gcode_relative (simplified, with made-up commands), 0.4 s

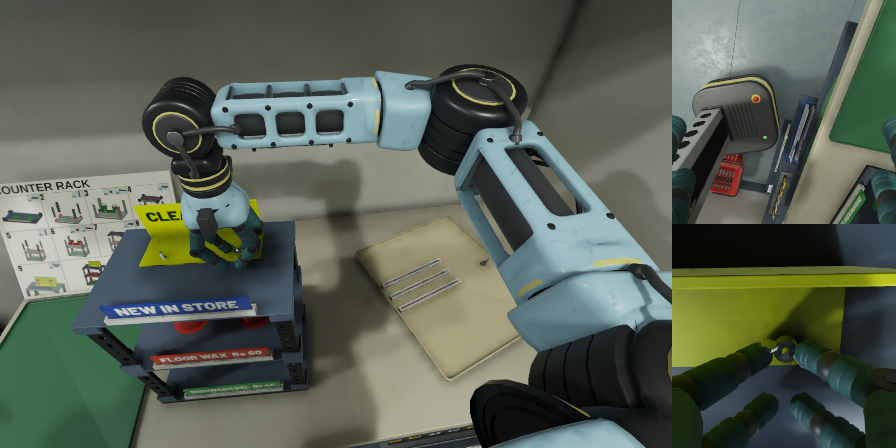R 473 -74 1205, -1 0 -100, -46 -89 1, 12, tips 18 -14 131, 19 14 131, -19 11 130, -19 -11 130. L 332 402 1121, -1 -9 -100, 99 -17 0, 112, tips 19 66 131, 19 -66 131, -19 -66 131, -19 66 131. Base. Head -32 44. Camera 122 -42 1576, 61 -38 -70, -53 -85 0

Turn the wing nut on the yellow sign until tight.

T1 G91 G1 X1.1 Y1.2 Z-0.6 A0.2 B-0.2 C-6.6 S9.2
T1 M100 (thumb) -0.1 -1.0 0.6
T1 M100 (index) 0.0 1.4 0.6
T1 M100 (ring) 0.0 -1.1 0.9
